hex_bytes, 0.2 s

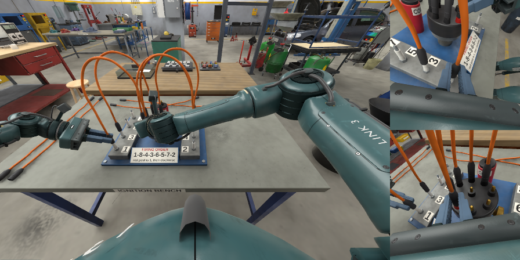R -179 312 387, -51 48 72, 82 0 58, 15. L -329 357 343, 83 51 23, 26 1 -97, 15. Base. Head 0 43. Camera 466, 0 68 74, 100 0 0

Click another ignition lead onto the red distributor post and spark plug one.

7E47F681A8077E1812FFF7EA80180F800800800FFA800800800800800
